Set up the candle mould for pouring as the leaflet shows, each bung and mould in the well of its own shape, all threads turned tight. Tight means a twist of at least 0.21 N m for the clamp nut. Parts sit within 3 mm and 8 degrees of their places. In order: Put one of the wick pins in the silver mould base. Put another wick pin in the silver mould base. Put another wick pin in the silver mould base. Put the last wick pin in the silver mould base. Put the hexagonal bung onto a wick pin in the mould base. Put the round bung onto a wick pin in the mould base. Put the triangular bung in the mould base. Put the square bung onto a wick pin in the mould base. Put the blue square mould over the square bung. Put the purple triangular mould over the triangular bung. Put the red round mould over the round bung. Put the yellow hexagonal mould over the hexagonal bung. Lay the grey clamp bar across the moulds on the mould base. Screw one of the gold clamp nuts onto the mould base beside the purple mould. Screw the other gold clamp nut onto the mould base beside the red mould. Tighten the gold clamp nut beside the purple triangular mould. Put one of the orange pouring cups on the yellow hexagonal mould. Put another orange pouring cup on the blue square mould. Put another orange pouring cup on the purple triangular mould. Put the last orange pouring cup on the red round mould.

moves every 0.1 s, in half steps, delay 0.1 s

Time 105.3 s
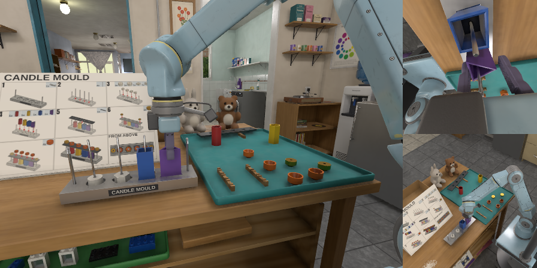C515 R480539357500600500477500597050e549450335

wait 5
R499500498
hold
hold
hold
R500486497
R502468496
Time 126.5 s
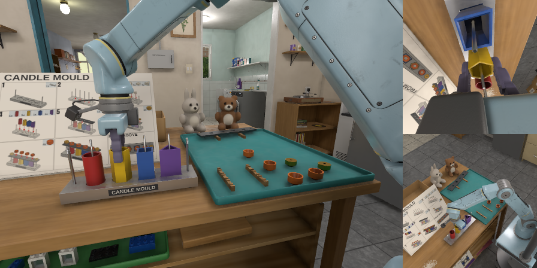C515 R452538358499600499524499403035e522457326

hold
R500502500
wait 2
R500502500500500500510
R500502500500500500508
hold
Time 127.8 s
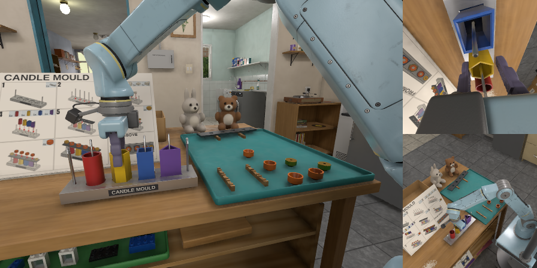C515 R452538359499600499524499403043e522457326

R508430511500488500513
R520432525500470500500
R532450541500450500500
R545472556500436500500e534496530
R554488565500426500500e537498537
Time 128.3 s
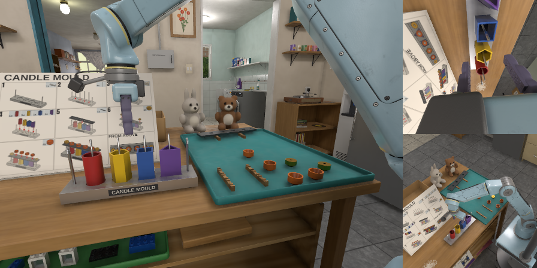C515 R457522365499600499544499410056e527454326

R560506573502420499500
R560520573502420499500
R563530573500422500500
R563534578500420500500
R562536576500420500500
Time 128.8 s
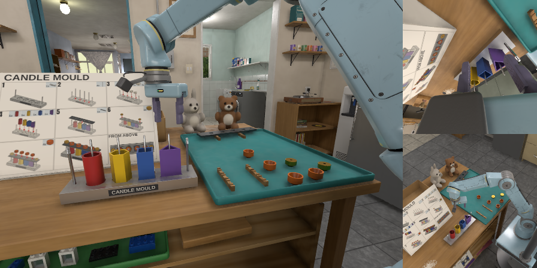C515 R472524384500600499593500463056e536455337

R561534574500422500500
R565534576500420500500
R565536576501420502500
R562536576501422502500
R563534578500422500500
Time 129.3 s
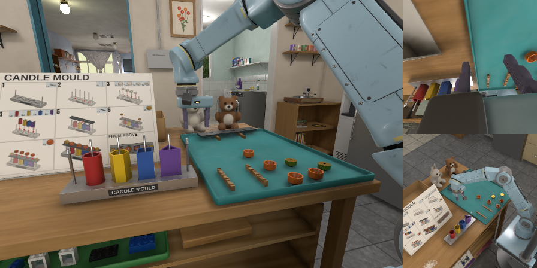C515 R489533405500600499593500536056e545460350

R561532574500424500500e541534554
R563530573501424502500
R563526573501428502500
R560518573501432502500
R559512571501436502500
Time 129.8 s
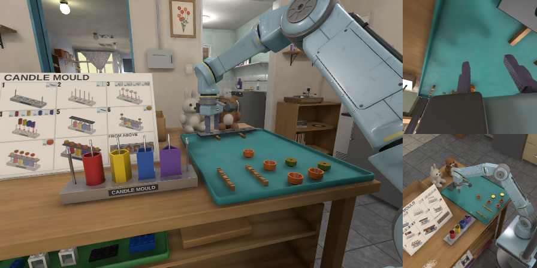C515 R506542426500600500546500589056e555469365

R558508569500438500500
R556506568502442499500
R556504568501444502500
R555502566501446502500
R549504561500448500500
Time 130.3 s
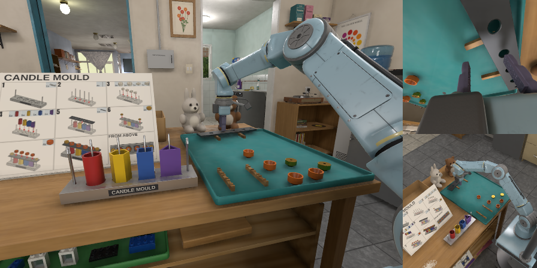C515 R522544445500600500491500600056e562480375

R537502545500460500500
R524502530500476500500
R512500513502488499500
hold
hold
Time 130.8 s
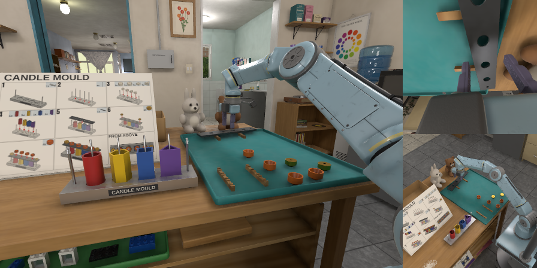C515 R530545456500600500461500592056e563489381

hold
hold
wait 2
R498514501
R498526504
R498530504
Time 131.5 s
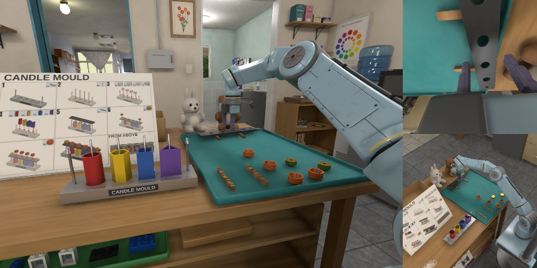C515 R530546456500600500461500592056e563489381

R498524504
R498514504
hold
R500500500
R500500500500502500485
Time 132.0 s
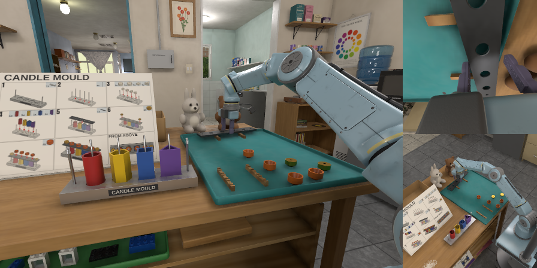C515 R530551457500600500461500592056e563492383

hold
hold
hold
hold
hold
R497486492500500500490
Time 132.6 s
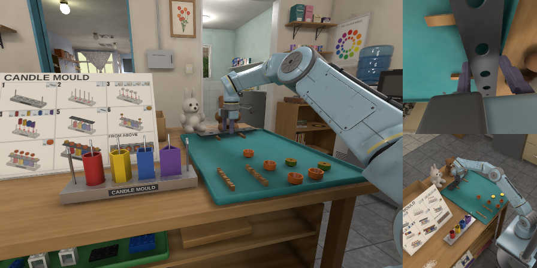C515 R530551457500600500462500592048e563492383

R490472480
R477460448501502502500
R463456418e521424450
R456454401500504500500
R455456400500504500500
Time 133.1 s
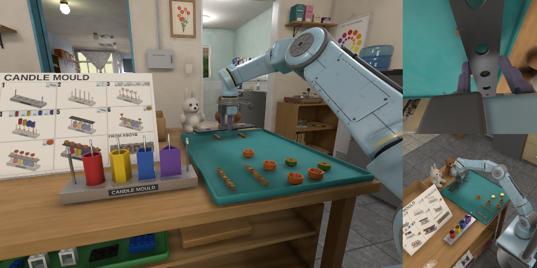C515 R525544446500600500463500593048e565481376

R455456400500504500500
R453458401498504501500
R449460401498504501500
R444462402500504500500
R436466405500504500500
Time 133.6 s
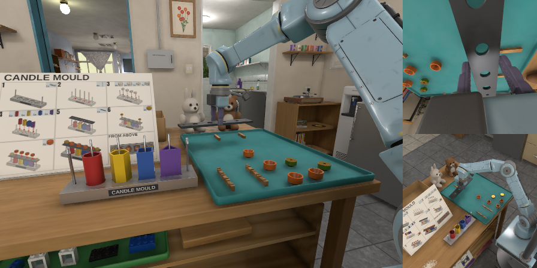C515 R513533419500600500467500594048e565463359

R433472410500504500500
R425476413500506500500
R421478419500506500500
R417480417498504501500e465490479
R417482417500504500500
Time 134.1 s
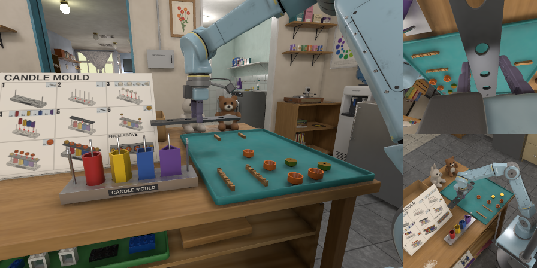C515 R494525394500600500471500596048e557454346

R416482418500504500500
R417482419500504500500
R424486422500504500500
R429492423501504502500
R438496428501504502500
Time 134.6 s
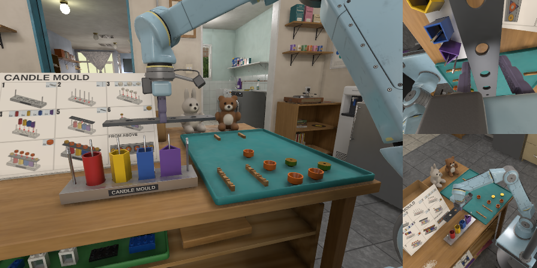C515 R472521371500600500475500597048e546453340

R450500438
R464502454
R479502471
R491500487500502500500
hold
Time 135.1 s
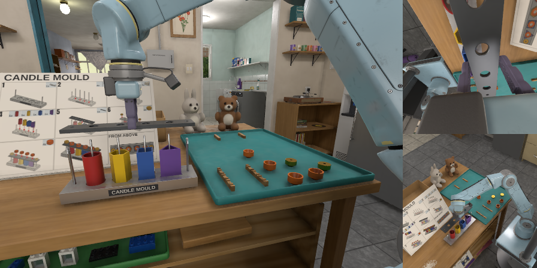C515 R460521356499600500477500597048e538454337

hold
hold
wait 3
R503500488
R504504475
R505510469500500500500
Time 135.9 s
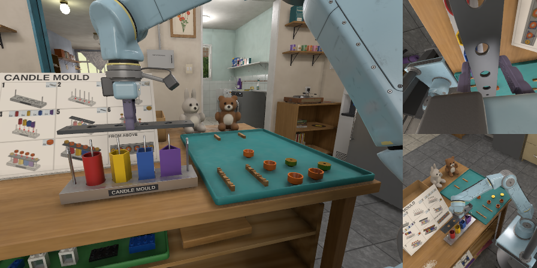C515 R460522355499600500478500597048e538454336

R504516475
R504520485
R501520494
R500512500
hold
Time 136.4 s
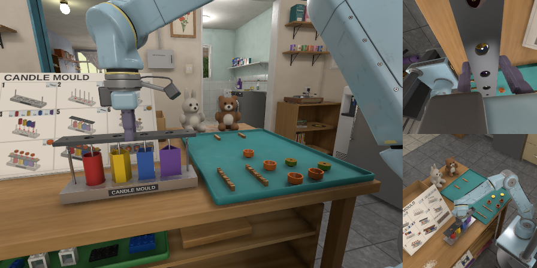C515 R461526350499600500478500597048e539453335

R500498500500500500500
R500498500
hold
R500502500
R500506500
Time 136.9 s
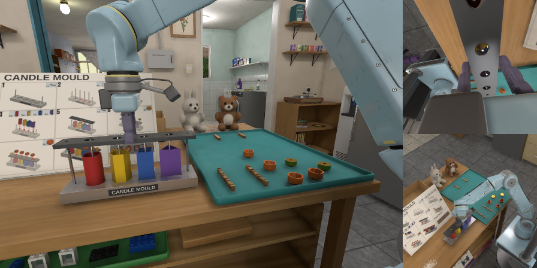C515 R461527350500600500478500597048e538453335

R500508500
R500508500
R500508500
R500508500
R500508500
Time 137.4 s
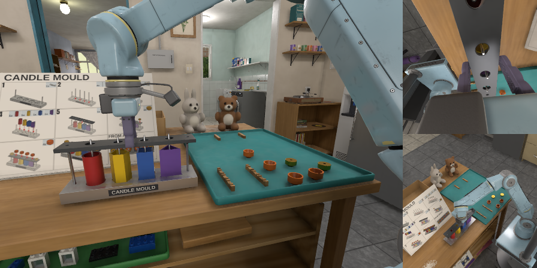C515 R461529350500600500478500597048e538454336

R500508500
R500508500e500504510
R500508500
R501508502
R500506500
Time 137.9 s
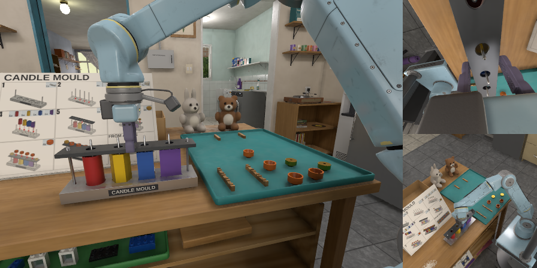C515 R461532350500600499478501597048e538455337

R500504500
hold
hold
R500502500499500498510
R500502500499500498508
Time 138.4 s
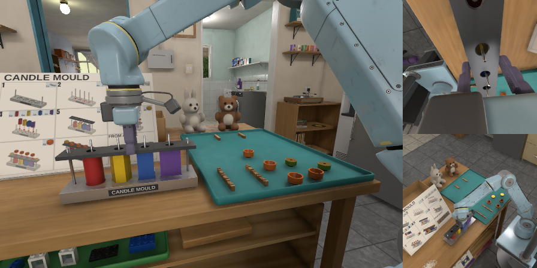C515 R461533350500600500478500597048e537455338

hold
hold
hold
hold
R500484497
R504466495
